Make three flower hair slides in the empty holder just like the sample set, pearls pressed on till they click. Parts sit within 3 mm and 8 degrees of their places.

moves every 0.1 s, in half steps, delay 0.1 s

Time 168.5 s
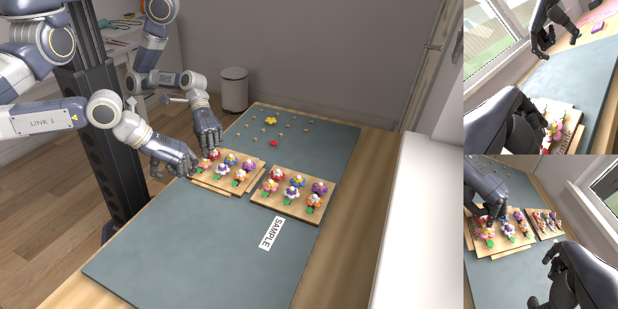C536 R463619394501600500599499512039t515509615i515584617m506543574r490541566l478539560e365568361 L477633434505595468462531587000t521455581i517452625m506457574r490459566l477461560e409611521

hold
L496532502
hold
hold
L496520502
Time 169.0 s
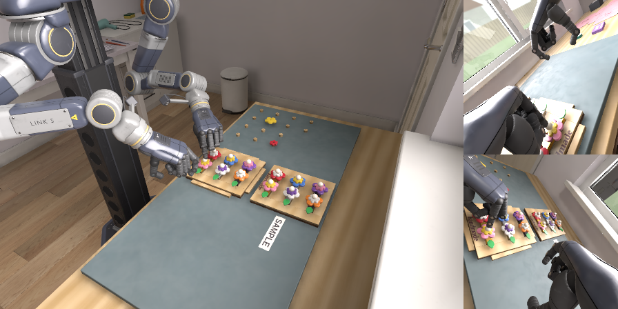C536 R463619394501600500599499512039t515509615i515584617m506543574r490541566l478539560e365569361 L477633434505594468462532587000t521455581i517452625m506457574r490459566l477461560e409611521

L496508502
L498498500
L502488504
L513482525i500501500
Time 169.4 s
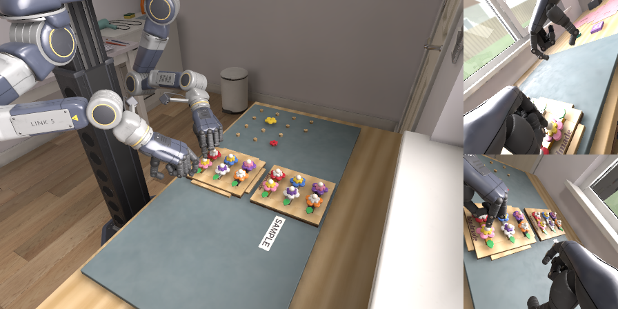C536 R463619393500600500599500512039t515509615i515584617m506543574r490541566l478539560e365569361 L476632434504595470462529588000t521455581i517452625m506457574r490459566l477461560e410611521

L523482547
L527490554e492496492
L525500548e493496490
L514508529
